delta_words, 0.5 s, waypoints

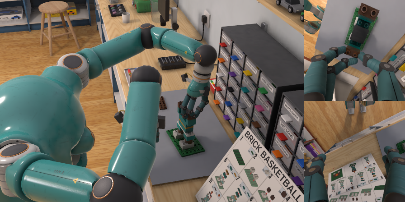R -16 677 729, 0 100 1, 18 -1 98, 126, tips 0 -75 146, 12 74 147, -12 74 147. L 144 785 1057, -11 99 -1, 79 9 61, 11, tips 0 16 144, 12 -25 147, -12 1 139. Base. Camera 955, 0 57 82, 100 1 0

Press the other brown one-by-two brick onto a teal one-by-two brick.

R right 0 L down 2 tipaway 0 close 11t500483493i500532486m500499501
